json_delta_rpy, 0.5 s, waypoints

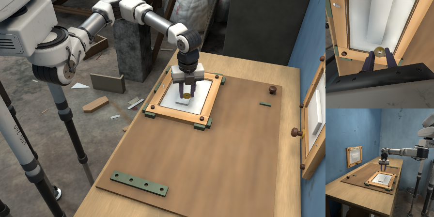R 656 120 929, 2 0 -100, 98 22 2, 30. Base. Camera 652 -685 1594, -8 73 -68, 100 9 -2

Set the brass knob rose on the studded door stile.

{"arm": {"position": {"x": -89.1, "y": 96.0, "z": -6.0}, "rotation": {"roll": -0.1, "pitch": 0.2, "yaw": 8.6}, "grip": 0.17}, "base": {"forward": 0.0, "left": 0.1, "turn_left": 0.0}}
